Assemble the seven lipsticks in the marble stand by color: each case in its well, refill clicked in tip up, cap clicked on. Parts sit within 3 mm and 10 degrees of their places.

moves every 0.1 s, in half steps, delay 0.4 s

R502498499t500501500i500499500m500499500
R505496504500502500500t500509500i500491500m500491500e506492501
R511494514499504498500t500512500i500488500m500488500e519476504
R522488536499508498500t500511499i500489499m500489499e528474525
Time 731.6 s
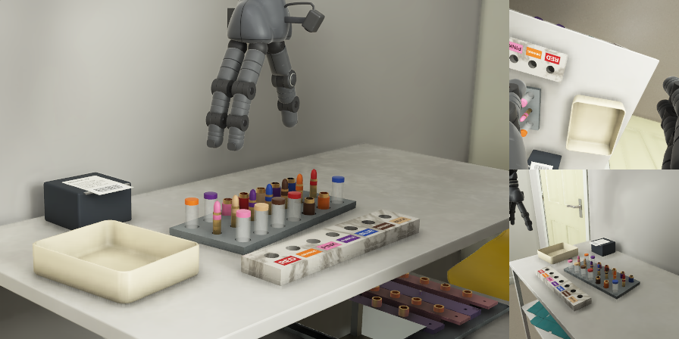C514 R501553533501600500450500413152t500408677i515590678m485590678e570443615

R534482559498512497500t500501500i500499500m500499500e533486557
R543480577497516495500t500510503i500493502m500493502e538496583
R548478588496516493500t500501500i500498500m500498500e543500591
R549476590496518493500e550500594
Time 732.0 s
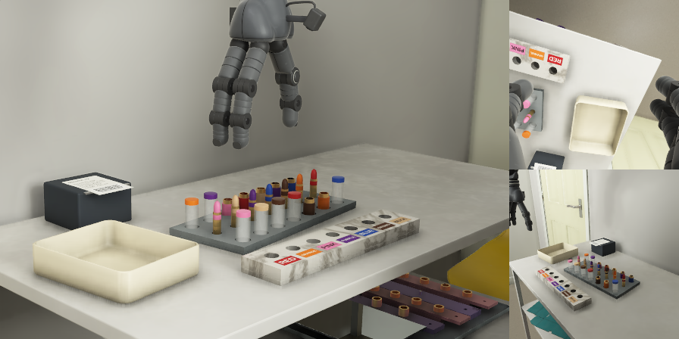C514 R503552535501600500448500414138t500419677i515580679m485580679e572440616

R551476589496518493500t500499499i500501499m500501499e553502592
R551476586496518493500t500513501i500491501m500491501e557502587
R551476586496518493500t500500499i500501500m500501500e564496580
R550476587496518493500t500497499i500502499m500502499e576476565
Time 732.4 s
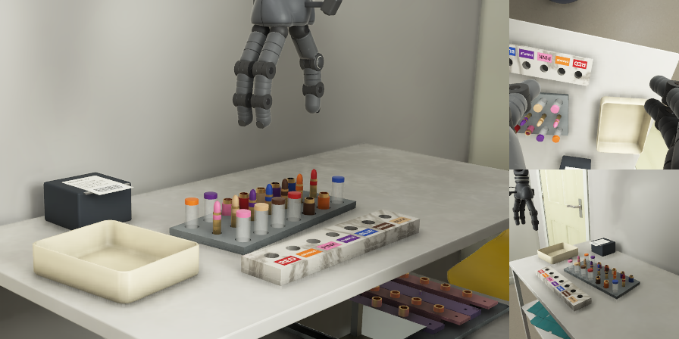C514 R512548552504600497439500421128t500424678i515574679m485574679e580437631

R550476587496518493500e580478563
R548476583496518493500e574492565
R544480578496516493500e566506565
R534484561497514495500e552508550
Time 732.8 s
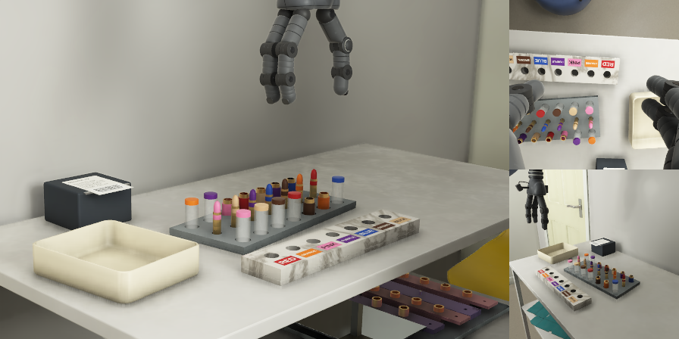C514 R523544571507599492429499430122t500428677i515572679m485572679e594437650

R523488540498508497500
R512492519501504497500
hold
R502498496
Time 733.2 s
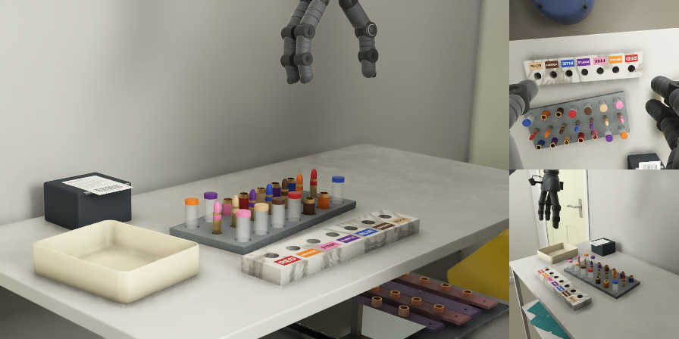C514 R533539588509599487421499439130t500423677i515575678m485575678e611434664

hold
R502498499500500500500
hold
hold
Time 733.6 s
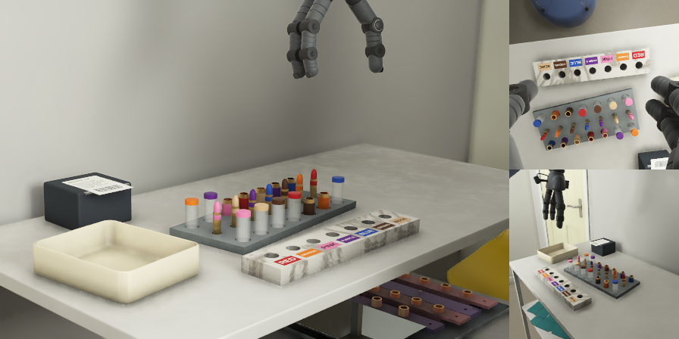C514 R535538592510599486419500442130t500423677i515575678m485575678e616435668

R501496494
hold
R501496494
hold
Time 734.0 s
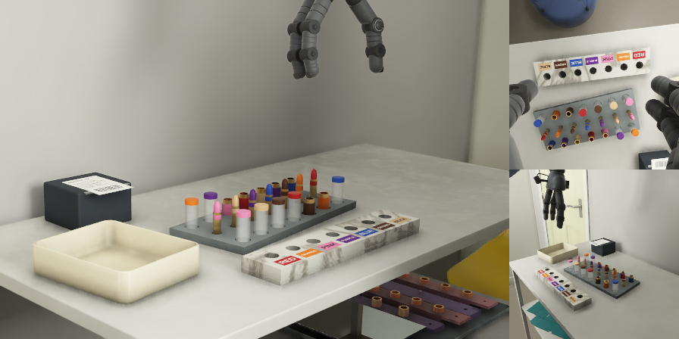C514 R535538593510598486419500442130t500423677i515575678m485575678e616435668

hold
R500500500t500506500i500494500m500494500
R498500501t500513500i500487500m500487500
R497502507500502500500i500487500m500487500
R493506511501504502500i500487500m500487500
R490510518501504502500t500504500i500487500m500487500
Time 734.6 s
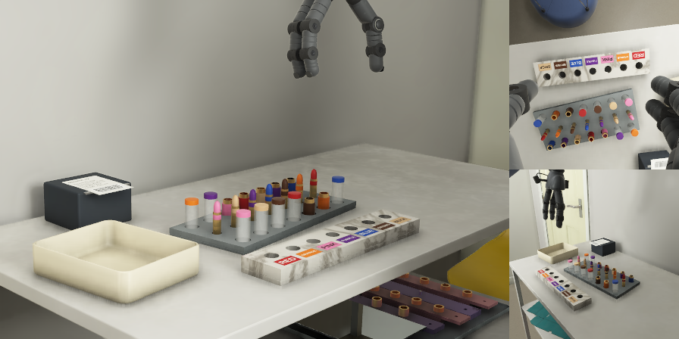C514 R535538592510598486419500442130t500423677i515575678m485575678e616435668

R488512522501504502500t500504500i500487500m500487500
R486514527502506503500t500506499i500487500m500487500
R484516534502508503500t500508499i500488500m500488500
R481520538502508503500t500510500i500488500m500488500e501512513
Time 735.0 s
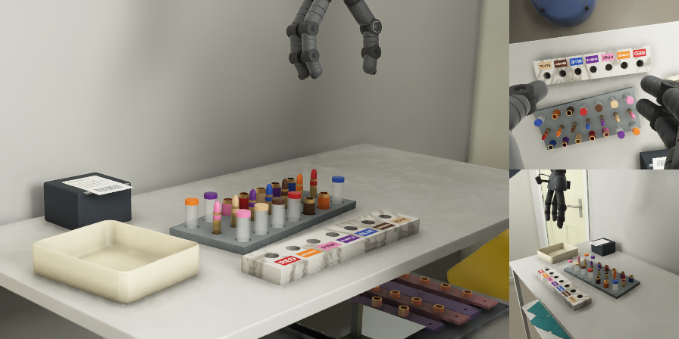C514 R534539594510599486418500443104t500435677i515562678m485562678e616436669

R481524541504508502500t500510500i500488500m500488500
R481524541504510502500t500512500i500488500m500488500
R479524542502510503500t500512500i500488500m500488500
R479524542502510503500t500512500i500488500m500488500
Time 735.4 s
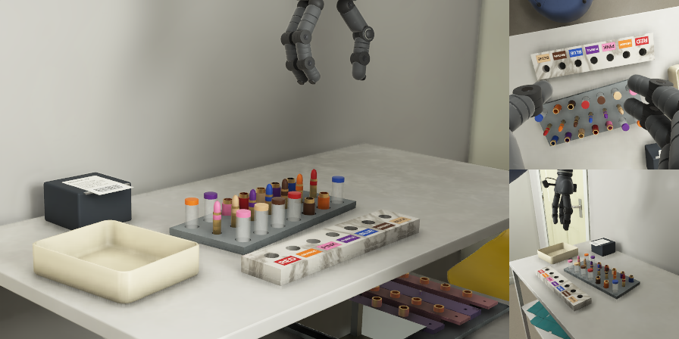C514 R531542601508599486416499446082t500441676i515546678m485546678e616438672

R479526542504508502500t500512500i500490500m500490500
R479526542505508504500t500512500i500495500m500495500e499516510
R479524539505510504500t500511500i500496500m500496500e500516512
R482524539503510505500t500511500e499518513
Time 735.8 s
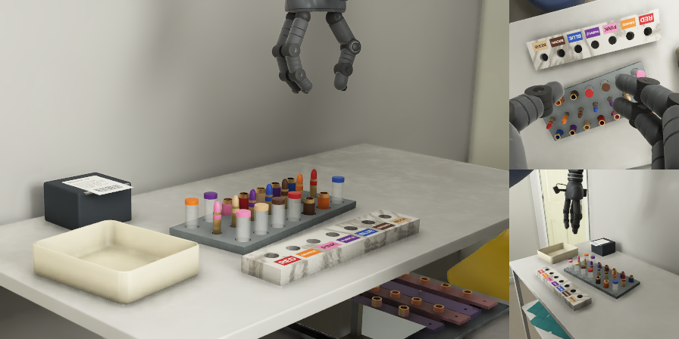C514 R527548610505599487412499452054t500455676i515532678m485532678e617441675

R481526541502508503500t500504499i500494499m500494499
R479528542504508502500t500502500i500499500m500499500
R479530539504510502500t500504499i500497499m500497499
R480530536504510502500t500512497i500493498m500493498
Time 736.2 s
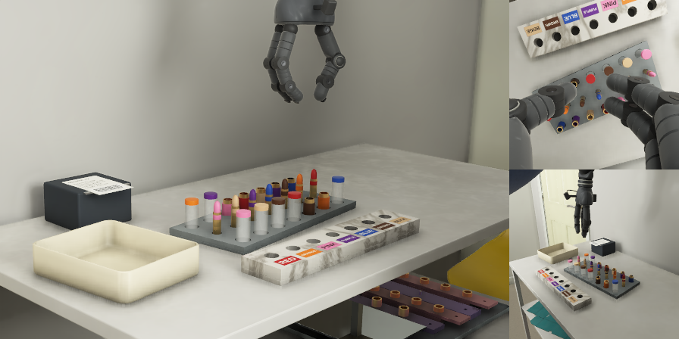C514 R522554619503599489409498458030t500470676i515523678m485523678e616445677

R481530538505508504500t500501500i500501500m500501500
R483530537505508504500t500498501i500504501m500504501
R482530535502510503500t500495502
R482532535502510503500e493522507
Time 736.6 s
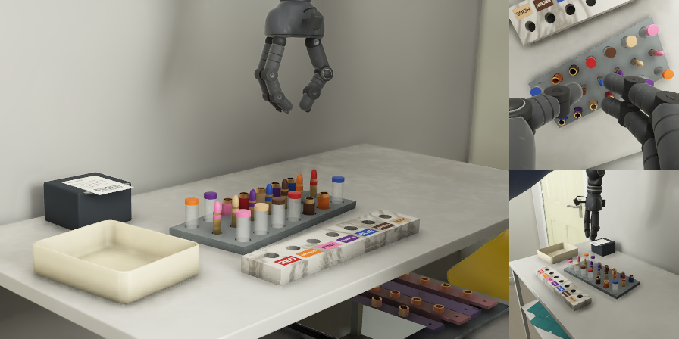C514 R518561628501600491407497464021t500476676i515519677m485519677e615449679

R483536537504510502500
R484536534504508502500
R482538532504508502500
R486540530505508504500
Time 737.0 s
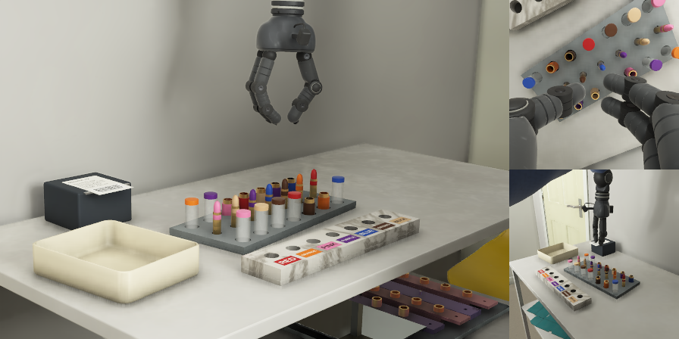C514 R513567637498600493405496470020t500478676i515520678m485520678e614454682

R486542527505510504500
R488540522504510502500
R491538515504508502500e487526506
R495534510504506502500e490520504
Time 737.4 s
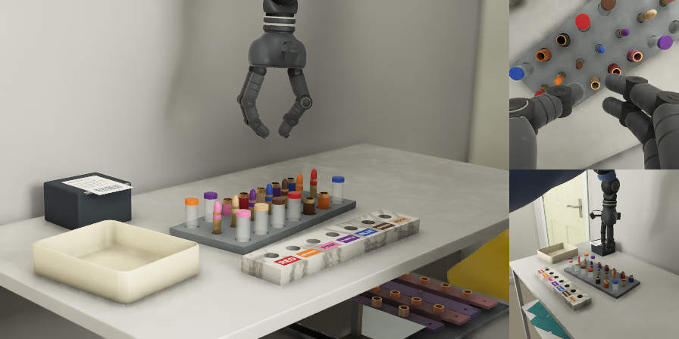C514 R510576645497600495403496476021t500477676i515521678m485521678e612458683

R497528507502506503500e492520505
R499526503501504502500
R500520500501504502500
R500512500
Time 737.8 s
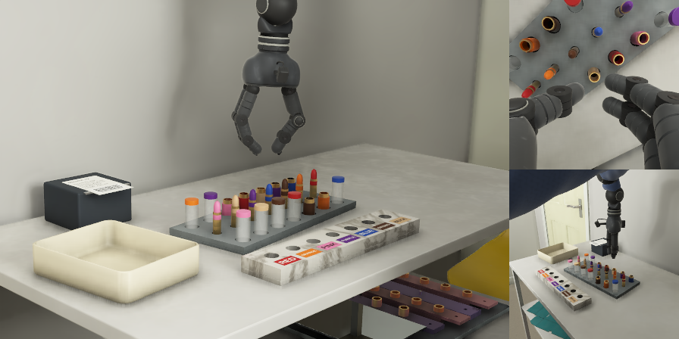C514 R507585650495600498402495483021t500477676i515521678m485521678e610464685

R501504497
R501500497
hold
hold
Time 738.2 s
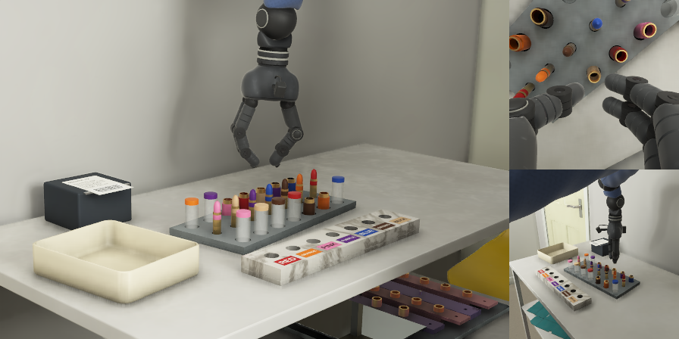C514 R506591652494600499401494486021t500477676i515521678m485521678e609467686

hold
R501510494
R501524494
R501540494
R501548497e484530501
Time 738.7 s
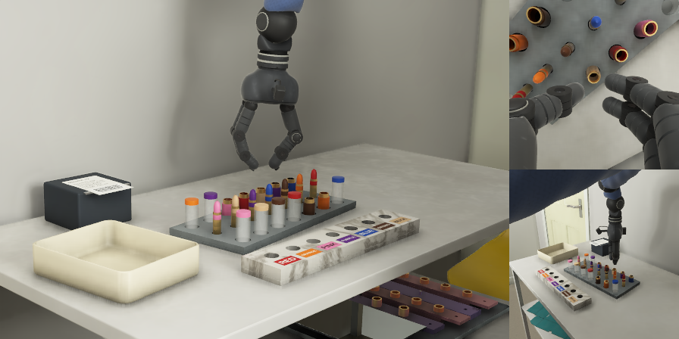C514 R506592652494600499401494486021t500477676i515521678m485521678e609468686

R501548497
R501538497
R501526497
R501514497
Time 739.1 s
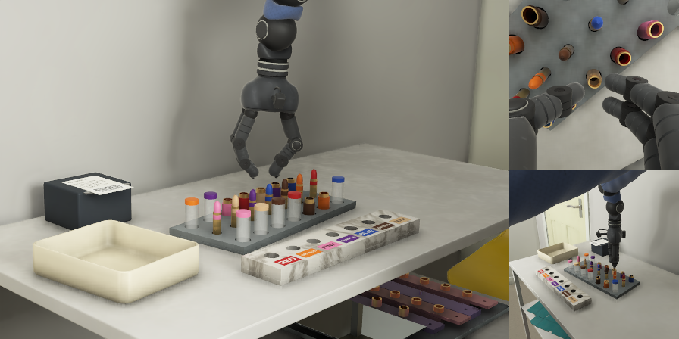C514 R506598651494600499401494486021t500477676i515521678m485521678e607471686

R501504497
hold
Rt500503500i500497500m500497500
Rt500504500i500496500m500496500
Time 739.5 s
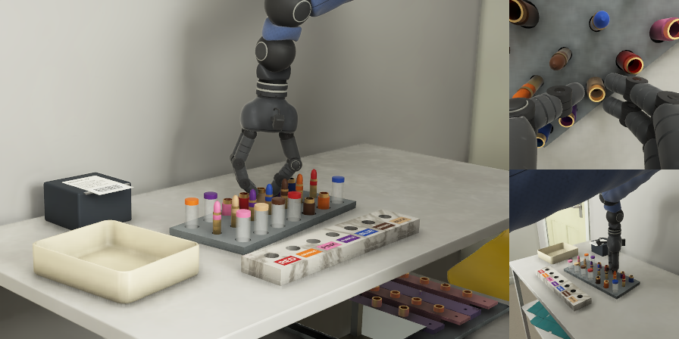C514 R506607651494600499401494486021t500477676i515521678m485521678e605476687

R501498497t500504500i500496500m500496500
Ri500499500m500499500
Rt500509496i500493497m500493497
Rt500511496i500492497m500491497
Rt500507497i500495498m500494498
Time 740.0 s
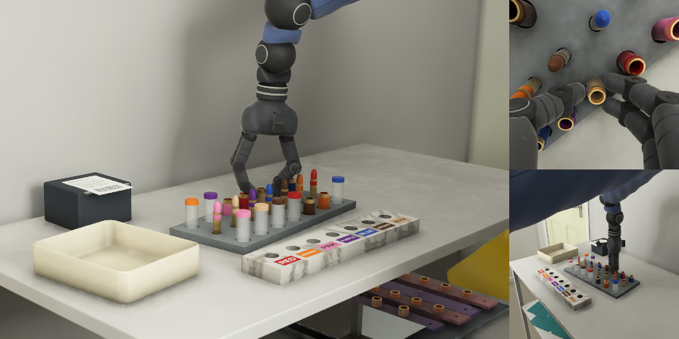C514 R506607651494600499401494486017t500479676i515519678m485519678e605476687

Rt500507497i500494498m500494498
Rt500509497i500493498m500492498
Rt500510496m500492497
R501494497i500492497m500491497
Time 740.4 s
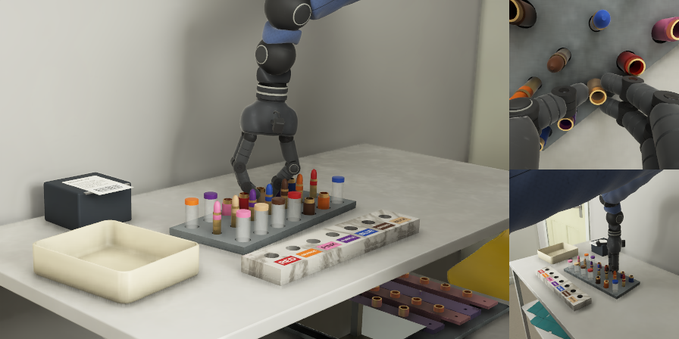C514 R506608651494600499401494486011t500483675i515516677m485517677e605477687

R501480497
R501458497t500509497i500493498
R501430497m500492498e509464492
R505412497e515452490
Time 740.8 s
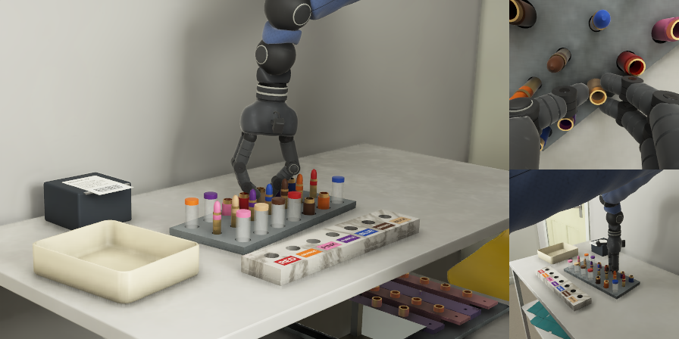C514 R506608651494600499401494486011t500483675i515516677m485517677e605477687

R522416486m500492497e524456497
R542438476m500493497e536468508
R567468463500498500500e541482517
R586492453e543496523
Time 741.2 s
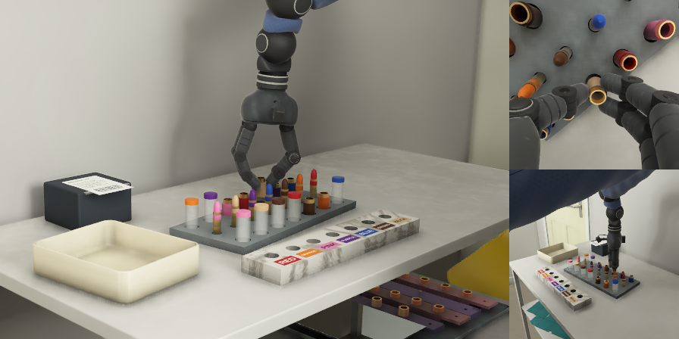C514 R506600651494600499401493486011t500483676i515516677m485516677e607472686

R595510448499498498500t500511496i500492497m500491497e543504527
R594518446499496498500e538510526
R594522446e535514525
R596522447499496498500t500509496e535512523
